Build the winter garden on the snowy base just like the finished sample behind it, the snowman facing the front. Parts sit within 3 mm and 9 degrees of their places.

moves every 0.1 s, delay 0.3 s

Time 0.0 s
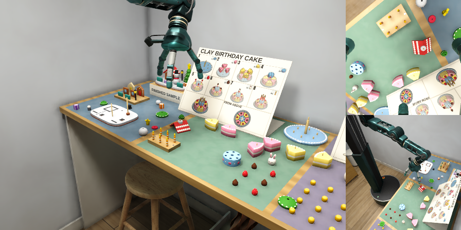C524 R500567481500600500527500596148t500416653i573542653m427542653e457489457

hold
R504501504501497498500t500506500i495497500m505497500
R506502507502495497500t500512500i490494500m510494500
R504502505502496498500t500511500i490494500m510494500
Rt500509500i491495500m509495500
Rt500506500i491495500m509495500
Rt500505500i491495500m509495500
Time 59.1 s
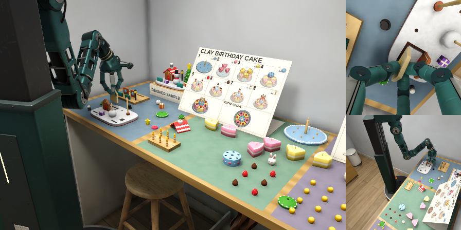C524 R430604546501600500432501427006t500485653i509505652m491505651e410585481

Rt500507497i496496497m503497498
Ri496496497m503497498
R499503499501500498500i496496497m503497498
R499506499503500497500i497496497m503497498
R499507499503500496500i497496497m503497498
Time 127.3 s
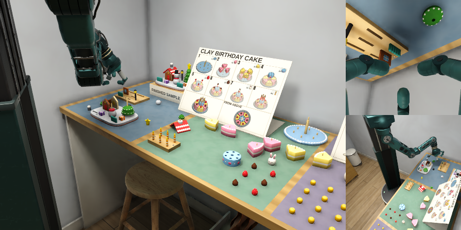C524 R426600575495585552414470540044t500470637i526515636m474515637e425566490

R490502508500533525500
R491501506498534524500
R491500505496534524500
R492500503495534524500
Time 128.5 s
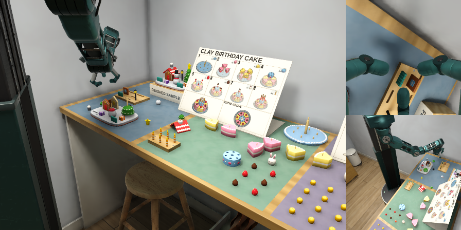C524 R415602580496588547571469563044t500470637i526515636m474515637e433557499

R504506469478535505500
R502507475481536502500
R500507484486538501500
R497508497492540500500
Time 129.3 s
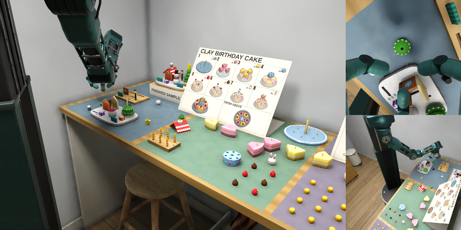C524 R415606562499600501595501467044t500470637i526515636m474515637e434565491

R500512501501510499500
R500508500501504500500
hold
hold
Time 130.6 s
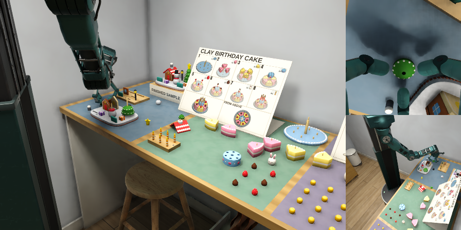C524 R414623565500600500569500428044t500470637i526515636m474515637e431569487

Rt500501499i498499499m502499499
Ri497498499
Ri496498499m504498499
Rt500501500
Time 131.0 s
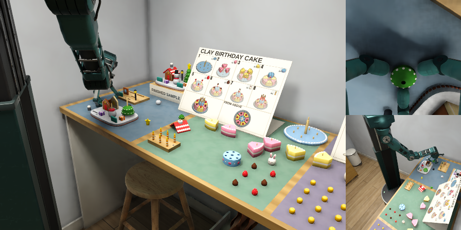C524 R414626565500600500569500428043t500470636i526515636m474515636e431569487

Ri498499500m503498500
Rt500501500i498499500
Rt500502500m502499500
Ri498499500
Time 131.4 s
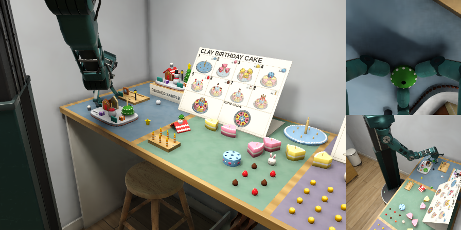C524 R414627565500600500569500428038t500471636i523513635m477513635e431569486

Rt500502500m502499500
Rt500502500i498499500
hold
Rm502499499
Rt500502499i498499499
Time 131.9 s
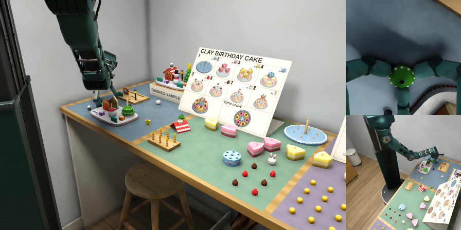C524 R414627565500600500569500428033t500473636i521512636m480512636e431569486

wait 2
R501488500
R501475499
R505459496
R510451489
R519451478499501500500
R528459468499502500500
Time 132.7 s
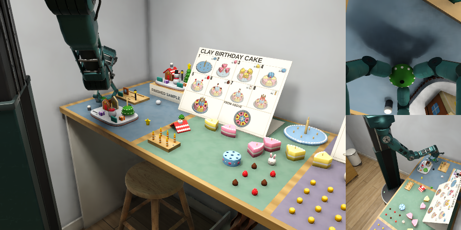C524 R414620565500600500569501428032t500473636i521512636m480512636e432569486

R536473460499504500500
R541485455499506500500
R542494453499507500500
R541499454499508500500
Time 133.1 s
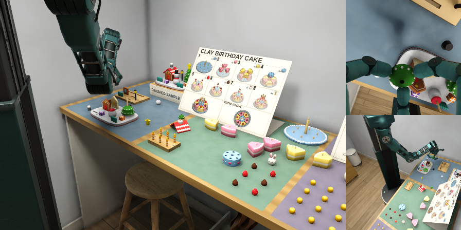C524 R424600555500600501568501427032t500473636i521512636m480512636e435572483

R536501460498508499500
R529502468498507499500
R520505478499506500500
R512507487499504500500
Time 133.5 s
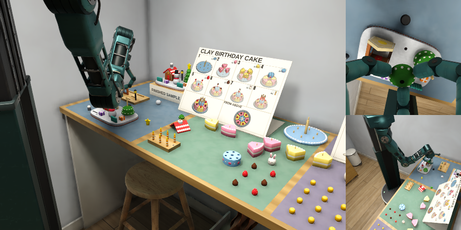C524 R441598535500600502559502420032t500473636i521512636m480512636e442579470

R505505494
hold
hold
hold
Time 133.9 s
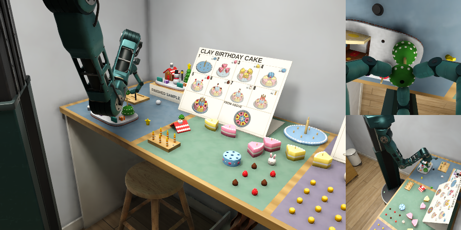C524 R449600527500600500554501416032t500473636i521512636m480512636e444582462

R501505499500500499500
R502510498
R501510498
R500508500
R500508500
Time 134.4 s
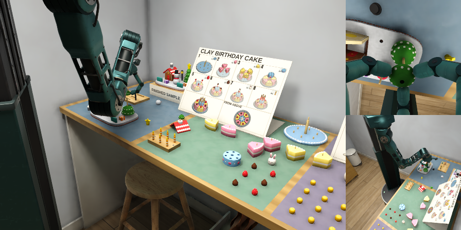C524 R449601527500600500553500416032t500473636i521512636m480512636e443583461

R500510500
R500515500
R500519500
R500517500
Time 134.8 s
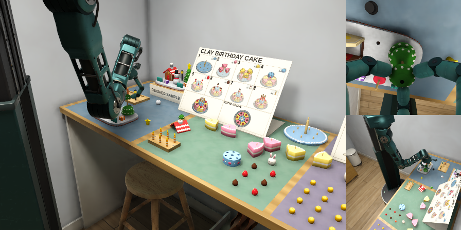C524 R449605526501600500554500416032t500473636i521512636m480512636e443583458

R500512500
R500506500
hold
hold
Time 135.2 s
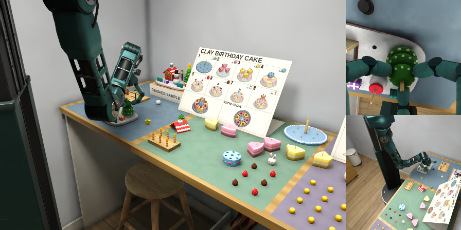C524 R449612526501600500554500416032t500473636i521512636m480512636e442584455

Rt500501500i499500500
Rt500500499m501500500
Rt500499500i501501500m499501500
Rt500498500i502501500m498501500
Rt500497500i502501500m498501500
Rt500497500i503502500m497502500
Rt500499500m496502500
Rt500500501
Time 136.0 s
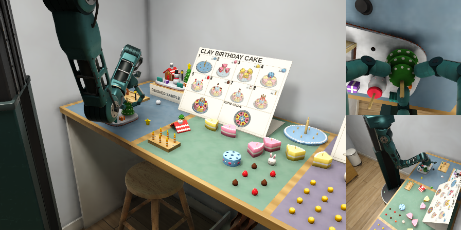C524 R449613526501600500554500416036t500471636i522513636m478512636e442585454

Ri502501501m498501501
hold
hold
R500489500
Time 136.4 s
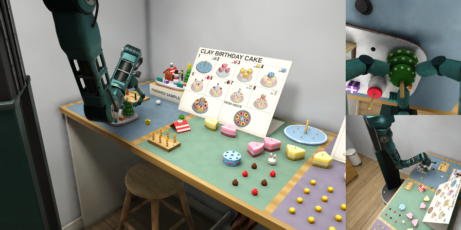C524 R449613526501600500554500416042t500470636i525514636m475515636e442585454

R502479500500501500500
R513475500500504500500
R528477499500508500500
R546486499500513500500
R559495499500517500500
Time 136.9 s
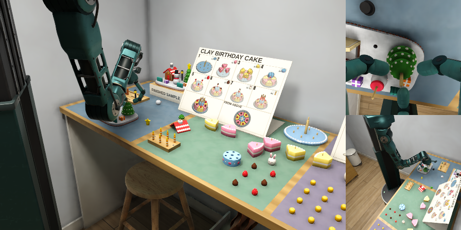C524 R450608526501600500553500415043t500470637i526515637m474515637e442584456

R565500499500518501500
R566501499500518500500
R565503499499516499500
R562507499500515499500
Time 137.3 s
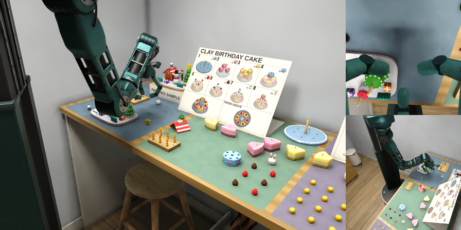C524 R471603526500600501534500406043t500470637i526515637m474515637e449582461

R551514499500512499500
R538520499500508499500
R521521500500504499500
R507517501
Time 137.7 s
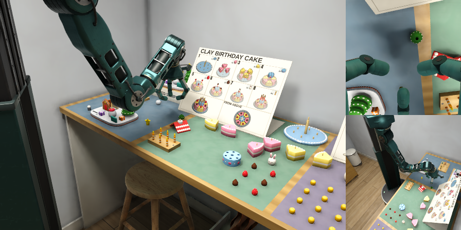C524 R498605526499600500511500401043t500470637i526515637m474515637e461578464

R501510500
R500504500
hold
hold
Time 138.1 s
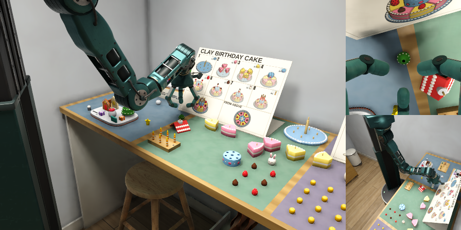C524 R506613526500600500505500400043t500470637i526515637m474515637e464577463

R499510500t500504500i497498500m502499500
R499520500t500503499i498499499m502499499
R500525500t500503499i497498499m503498499
R500526500t500499500i499500500m501500500
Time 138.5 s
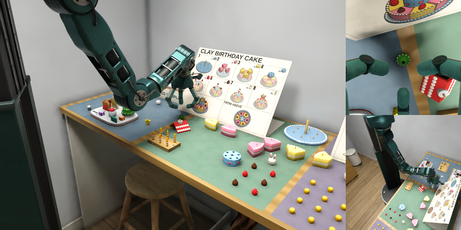C524 R506613526500600500505500400043t500470637i526515637m474515637e464577463

R500521500t500501500i497499499m502499499
R500514500t500501501i499499501m501499501
R500507500t500501500i499499500m501499500
Rt500501499i498499499m502499499
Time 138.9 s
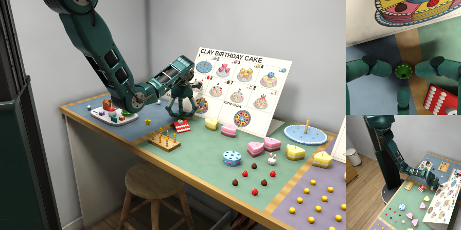C524 R506625526500600500505500400037t500473636i523513636m477513636e462578461

Ri499499500m501499500
Rt500501500i498499499m502499499
Rt500501500
Ri498499499
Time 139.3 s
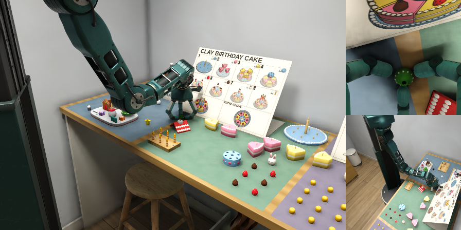C524 R506627526500600500505500400033t500474635i521512636m479512635e462579461

Rt500501500m501499500
Rt500501500
Rt500501500m501499500
Rt500501500i499499500m501499500
Rt500501500
Rt500501500m501499500
Rt500501500i499499500
Rt500501500
Rt500501500m501499500
Rt500501500i499499500
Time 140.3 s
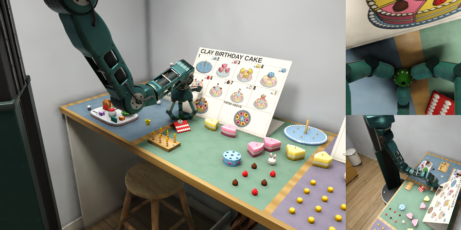C524 R506627526500600500505500400027t500477635i518510635m482511635e462579461

Rt500501500
Rt500501500
Rm501499500
Rt500501500i499499500 B500500500
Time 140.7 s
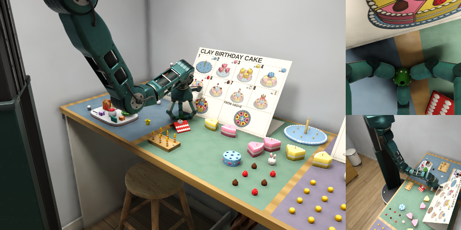C524 R506627526500600500505500400024t500478635i517510635m483510635e462579461

hold
Rt500502500
Rm501499500
R500500500i498499500
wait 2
R500487500m502499499
R498473500
R491457501500498500500
R481449501500496500500
R466451501500493500500
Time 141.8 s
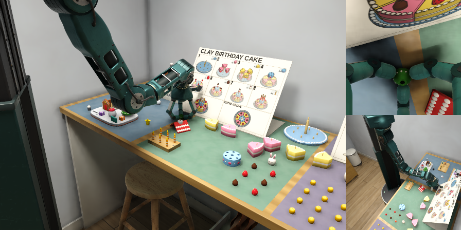C524 R506623526500600500505500400023t500479636i516509636m483510636e462578461

R452461501499490501500
R441475501499487501500
R435487501499484501500
R433496501499483501500
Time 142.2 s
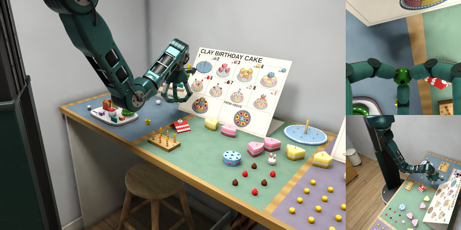C524 R498605526501600501511501401023t500479636i516509636m483510636e461578463

R435499501499482501500
R442501501500484501500
R453501501500486501500
R467504501500490501500
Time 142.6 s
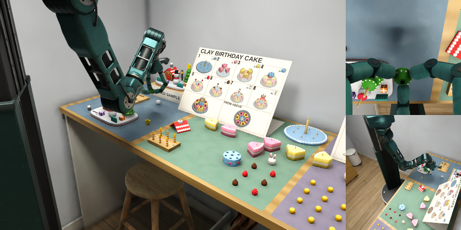C524 R472598526501600500532500405023t500479636i516509636m483510636e452580463

R481507501500494501500
R491506500
hold
hold
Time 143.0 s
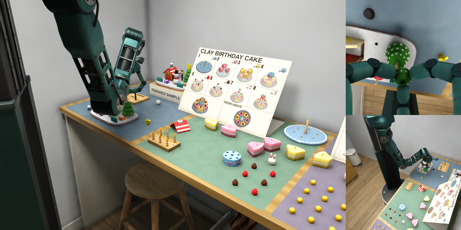C524 R451599527501600500551500414023t500479636i516509636m483510636e444582462

hold
R500504500500500499500
R501508499501500497500
R500509499
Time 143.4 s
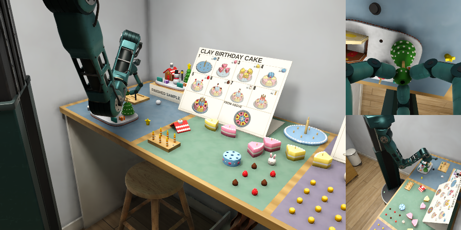C524 R449600527500600500553500415023t500479636i516509636m483510636e444582461

R500508500
R500510500
R500512500
R500512500i498499498
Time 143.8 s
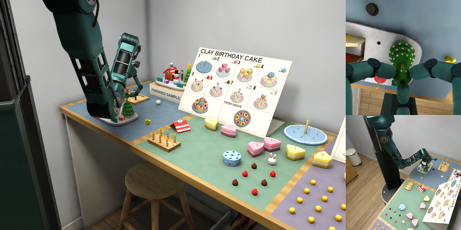C524 R449603527503600501553499415023t500479636i516509636m483510636e443583459

R500511500
R500507500
hold
hold
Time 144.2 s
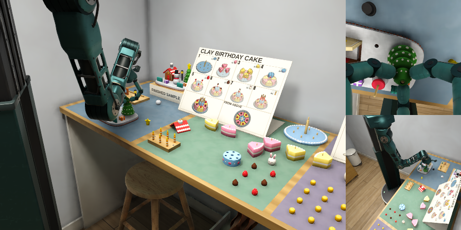C524 R449608527503600501553499415023t500479636i516509635m483510636e442584457

Rm501500500
Rt500501500i499500500
Rt500499500i501500500m499500500
Rt500498500i501501500m499501500
Rt500497500i502501500m498501500
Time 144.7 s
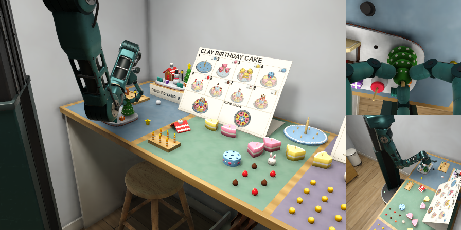C524 R449609527503600501553500415023t500479636i516509635m483510636e442584456

Ri502501500m498501500
Ri502501500m498501500
Ri502501500m498501500
Ri502501501
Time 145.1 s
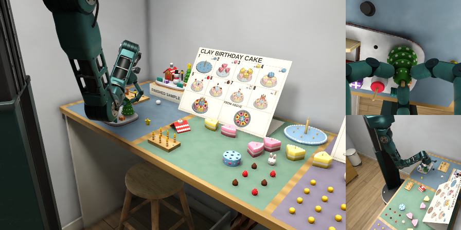C524 R449609527503600501553500415027t500476636i518510635m481511636e442584456

Ri502501501m499501501
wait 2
R500490500t500498500i502501500m498501500
R501480502
R508476511500501500500
R517479521500502500500
R526486533
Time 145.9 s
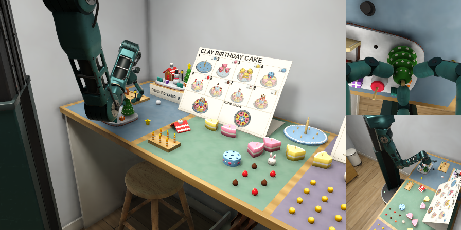C524 R449608527503600501553499415032t500476636i521512636m479512637e442584456

R533494541499502501500
R537499546
R537502547500500501500
R537507546501499501500
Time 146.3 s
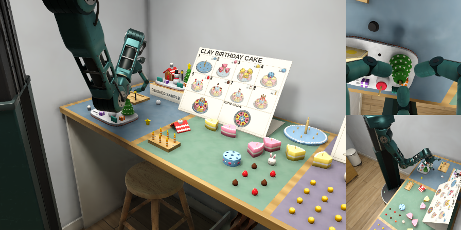C524 R456599535503600501551500414035t500474636i522513636m478513636e447580468

R534513543501499501500
R526521532501499500500
R517526521501499500500
R508524510
